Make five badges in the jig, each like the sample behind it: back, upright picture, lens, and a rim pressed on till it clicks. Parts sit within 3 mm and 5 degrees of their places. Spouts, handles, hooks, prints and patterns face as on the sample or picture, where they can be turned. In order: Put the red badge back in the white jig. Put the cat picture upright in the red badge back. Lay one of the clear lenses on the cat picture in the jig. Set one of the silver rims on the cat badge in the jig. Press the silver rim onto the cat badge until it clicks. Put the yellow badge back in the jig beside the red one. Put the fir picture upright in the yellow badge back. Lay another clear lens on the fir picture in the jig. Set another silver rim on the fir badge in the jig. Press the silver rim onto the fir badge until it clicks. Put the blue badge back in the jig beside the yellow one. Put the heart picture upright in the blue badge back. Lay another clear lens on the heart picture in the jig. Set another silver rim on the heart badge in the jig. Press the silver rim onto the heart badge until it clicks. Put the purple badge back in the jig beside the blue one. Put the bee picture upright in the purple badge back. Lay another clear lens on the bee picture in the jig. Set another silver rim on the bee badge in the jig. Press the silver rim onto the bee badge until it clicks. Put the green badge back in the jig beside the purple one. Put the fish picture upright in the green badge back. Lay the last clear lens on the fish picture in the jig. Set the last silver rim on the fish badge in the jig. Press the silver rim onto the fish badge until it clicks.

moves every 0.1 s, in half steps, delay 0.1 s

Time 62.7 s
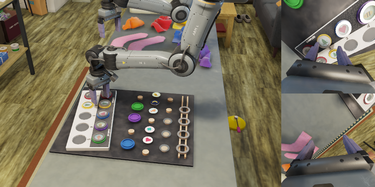C533 R460655621500600500431500428094e545627627 L456696537500600500429500430058e539631503

L613502490
L613502490
L611500489
L611500489
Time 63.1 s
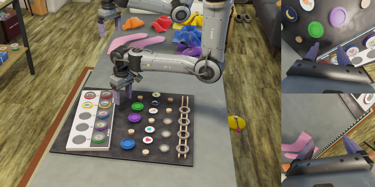C533 R460655621500600500431500428094e545627627 L480696535500600500429500430058e561632494

L611502489
L609502490
L609500492
L611500491
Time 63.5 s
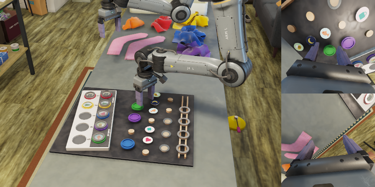C533 R460655621500600500431500428094e545627627 L505696532500600500429500430058e578628481

L611502489
L609504490
L601508492
L590512492
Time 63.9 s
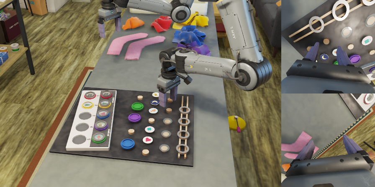C533 R460655621500600500431500428094e545627627 L526696531500600500429500430058e583619461

L566520494
L541524496
L520520502
L506514500
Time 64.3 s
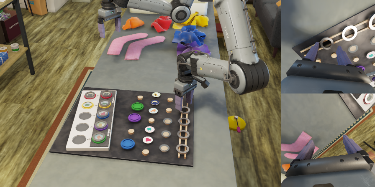C533 R460655621500600500431500428094e545627627 L544700529500600500429500430058e575615450

hold
L500502500
hold
hold
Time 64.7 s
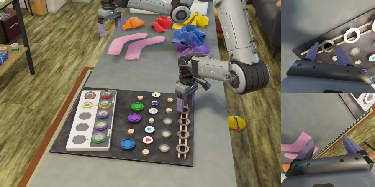C533 R460655621500600500431500428094e545627627 L545702529500600500429500430058e576615450

L500510500
L500520500
L500518500
L500510500
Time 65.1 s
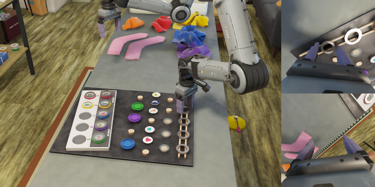C533 R460655621500600500431500428094e545627627 L545705529500600500429500430058e576616451

hold
hold
L500500500500500500478
hold
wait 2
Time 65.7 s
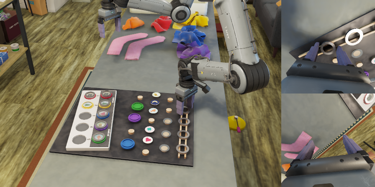C533 R460655621500600500431500428094e545627627 L545706529500600500429500430058e577616451

hold
hold
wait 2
L499488503
L494476502
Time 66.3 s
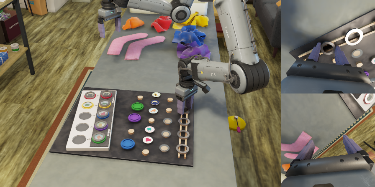C533 R460655621500600500431500428094e545627627 L545706529500600500429500430047e576616451

L477466502
L455462505
L429468508
L408480509
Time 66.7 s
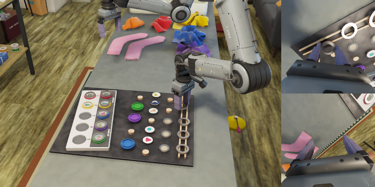C533 R460655621500600500431500428094e545627627 L540699529500600500429500430047e579616453

L401490509
L399496508
L397498508
L398500510
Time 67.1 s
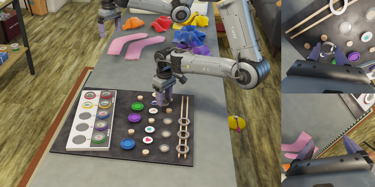C533 R460655621500600500431500428094e545627627 L519696531500600500429500430047e584623471

L398500510
L399500508
L399500508
L398500510
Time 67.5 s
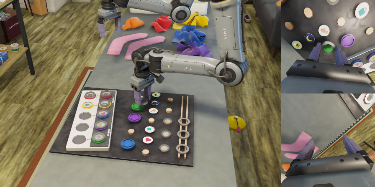C533 R460655621500600500431500428094e545627627 L496696533500600500429500430047e573630487

L398498510
L399498508
L399500508
L400500510
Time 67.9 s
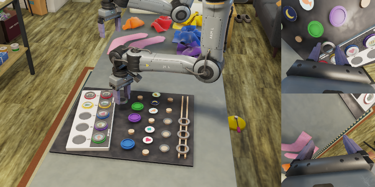C533 R460655621500600500431500428094e545627627 L474696535500600500429500430047e555633497

L398500510
L400502510
L405506508
L418510507
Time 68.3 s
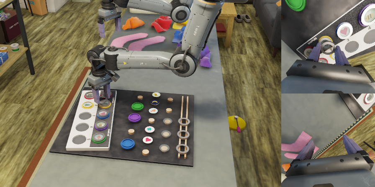C533 R460655621500600500431500428094e545627627 L452697538500600500429500430047e535630504

L441518506
L465522502
L485518501
L496512501
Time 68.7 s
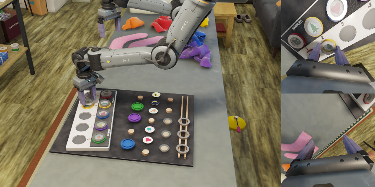C533 R459655621500600500431500428094e545627627 L438700539500600500429500430047e520624507

L500508500
hold
hold
hold
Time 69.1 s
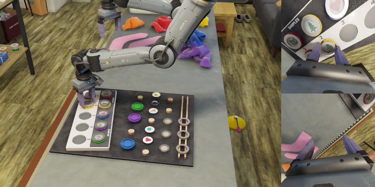C533 R460655621500600500431500428094e545627627 L437702539500600500429500430047e519624508

L502504499
L500506500
L500508500
L500508500
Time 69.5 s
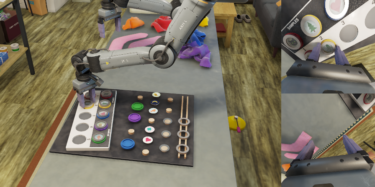C533 R460655621500600500431500428094e545627627 L437703539500600500429500430047e519624508

L500506500
hold
hold
L500500500
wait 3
L500500500500500500510
L500500500500500500507
hold
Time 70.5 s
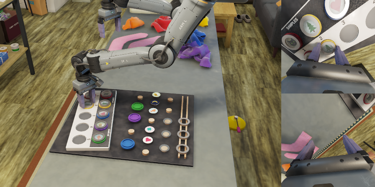C533 R460655621500600500431500428094e545627627 L437703539500600500429500430047e519624508

hold
hold
hold
L500496500
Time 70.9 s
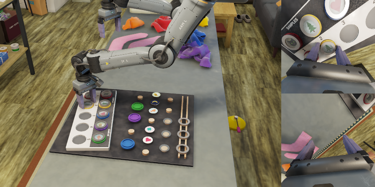C533 R460655621500600500431500428094e545627627 L437703539500600500429500430054e519624508

L500490500
L500488500
hold
L501498502
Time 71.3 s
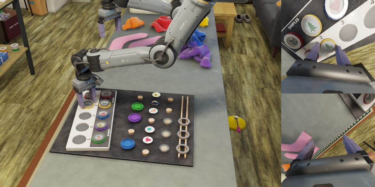C533 R460655621500600500431500428094e545627627 L437702539500600500429500430054e519624507

L501500502500500500481
L500500500
hold
hold
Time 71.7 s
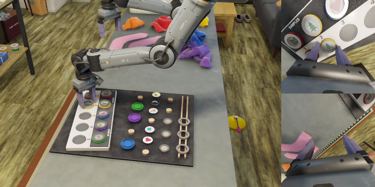C533 R460655621500600500431500428094e545627627 L437702539500600500429500430045e519624508

hold
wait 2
L500502500
L500506500
L504514499
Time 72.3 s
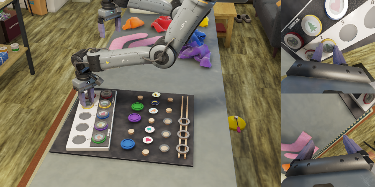C533 R460655621500600500431500428094e545627627 L437702539500600500429500430035e519624507

L508518497
L513526495
L517534494
L519536493
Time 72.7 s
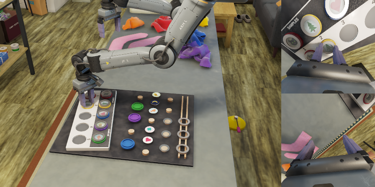C533 R459654621500600500431500428094e545627627 L437702539499600500429500430035e520624507

hold
hold
L509516497
L502498499
L501486497
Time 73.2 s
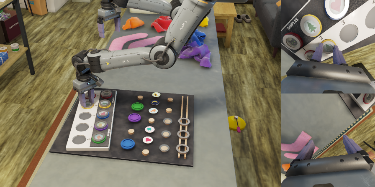C533 R459655621500600500431500428094e545627627 L437703539499600500429500430035e520624507

L502476495500500500516
L517474475
L535478454
L551486434
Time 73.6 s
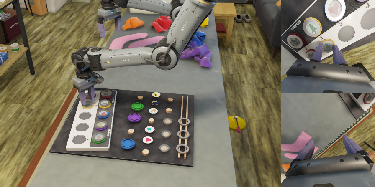C533 R459654622500600500431500428094e545627627 L439698537500600500429500430035e523626506

L560490424
L564496416
L564500416
L562502417
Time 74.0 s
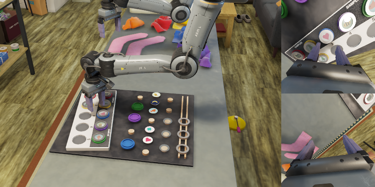C533 R460655621500600500431500428094e545627627 L451696520500600500429500430051e539631500

L563502419
L563500419
L562500417
L562502417
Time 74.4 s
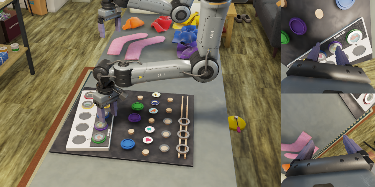C533 R460655621500600500431500428094e545627627 L465696502500600500429500430051e555633497

L563504419
L558508425
L553512433
L537516449
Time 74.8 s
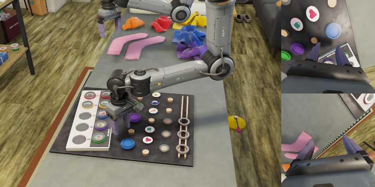C533 R460655621500600500431500428094e545627627 L479697484500600500429500430051e566632500

L523520469
L510518486
L502512495
L500506500
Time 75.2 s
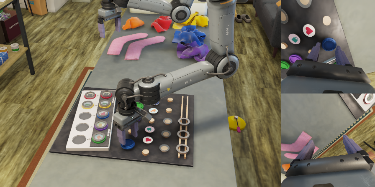C533 R460655621500600500431500428094e545627627 L485700477500600500429500430051e570631500

hold
hold
hold
L497512499
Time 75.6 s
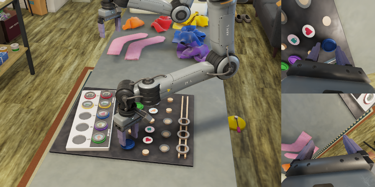C533 R460655621500600500431500428094e545627627 L485701476500600500429500430051e570631499

L495522498
L497520497
L499510498
L500504500
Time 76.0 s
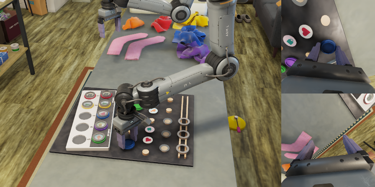C533 R460655621500600500431500428094e545627627 L484705476500600500429500430051e569631497

hold
L501502502500500500489
hold
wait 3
L500502500500500500495
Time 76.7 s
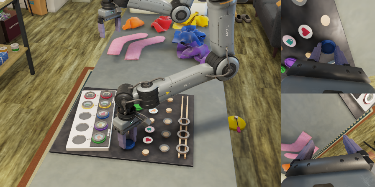C533 R460655621500600500431500428094e545627627 L484705476500600500429500430043e569631497

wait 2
L500490500
L497476503
L481466517
L463464534
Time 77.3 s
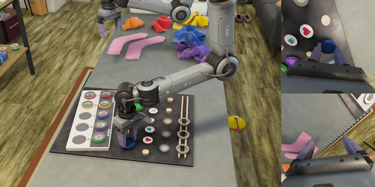C533 R460655621500600500431500428094e545627627 L484703476500600500429500430043e569631498

L444470551
L429480565
L424492569
L423496571
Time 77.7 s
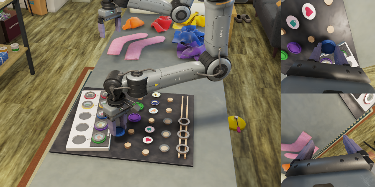C533 R460655621500600500431500428094e545627627 L473696487500600500429500430043e561632498

L423498571
L423500571
L425502571
L427504570
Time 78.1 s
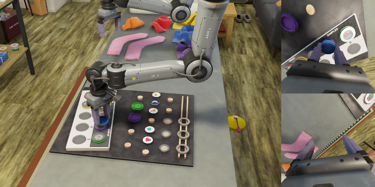C533 R460655621500600500431500428094e545627627 L456696503500600500429500430043e545632497

L429508565
L437514558
L457522540
L474526524
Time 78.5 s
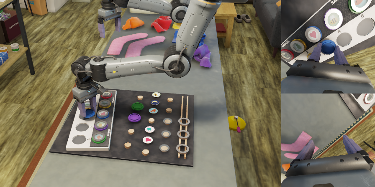C533 R460655621500600500431500428094e545627627 L440698517500600500429500430043e528628499

L491522510
L497512503
L500506500
hold
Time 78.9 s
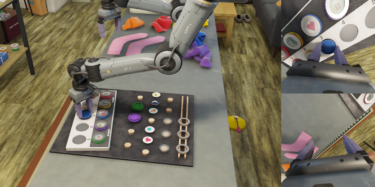C533 R460655621500600500431500428094e545627627 L437703520500600500429500430043e523626500

hold
L500504500
L500510500
L500510500
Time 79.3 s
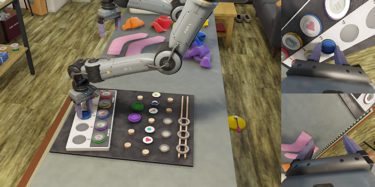C533 R460655621500600500431500428094e545627627 L437703520500600500429500430043e522626500

L500506500
hold
hold
L500502500500500500510
L500502500500500500509
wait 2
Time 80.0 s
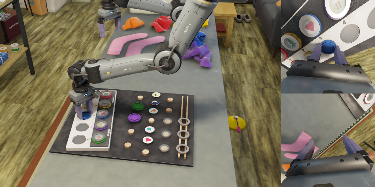C533 R460655621500600500431500428094e545627627 L437704520500600500429500430047e522626500

hold
hold
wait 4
L502490499
L508478497500500500497
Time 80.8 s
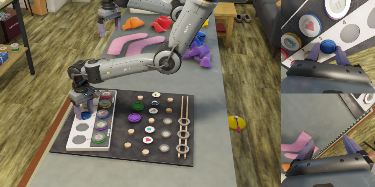C533 R460655621500600500431500428094e545627627 L437704520500600500429500430052e522626500

L523468488500498500500
L544466474500496500500
L569474461500496500500
L585486451499496498500
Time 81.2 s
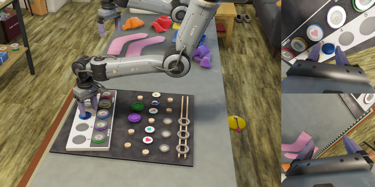C533 R460655621500600500431500428094e545627627 L444697516499600500430500429049e530629499

L592494449499496498500
L590498450500496500500
L592500449500496500500
L592502447500496500500
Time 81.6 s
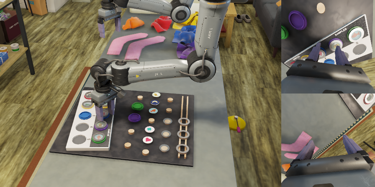C533 R460655621500600500431500428094e545627627 L464696505500600500432500427049e551633497

L590502448499494498500
L590502450
L590502450500496500500
L590504448500496500500
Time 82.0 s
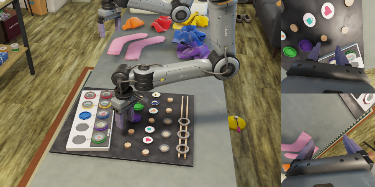C533 R460655621500600500431500428094e545627627 L484696493500600500435500424049e570631498

L583512452500496500500
L572520458500496500500
L551526472
L528528484499498498500
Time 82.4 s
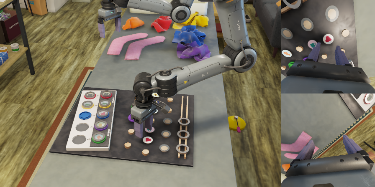C533 R460655621500600500431500428094e545627627 L501699483500600500437500422049e585627504

L510522492
L503514497
L501508502
hold
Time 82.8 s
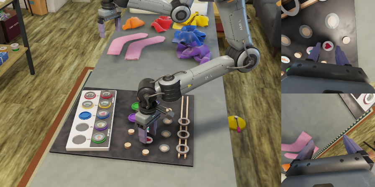C533 R460655621500600500431500428094e545627627 L504703482500600500437500422049e588626502

hold
hold
L500510500
L500518500
L501514497
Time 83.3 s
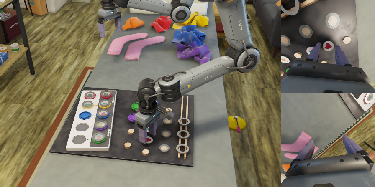C533 R460655621500600500431500428094e545627627 L504705482500600500437500422049e588626501

L500508500
hold
hold
L500500500500500500489
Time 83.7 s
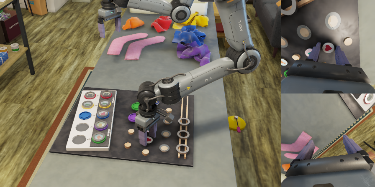C533 R460655621500600500431500428094e545627627 L504707482500600500438500422049e587626500

hold
hold
hold
hold
L500500500500500500497
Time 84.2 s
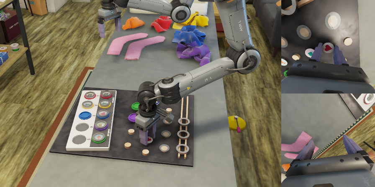C533 R460655621500600500431500428094e545627627 L504707482500600500438500422038e587626500

L500500500500500500490
hold
L500500500500500500509
hold
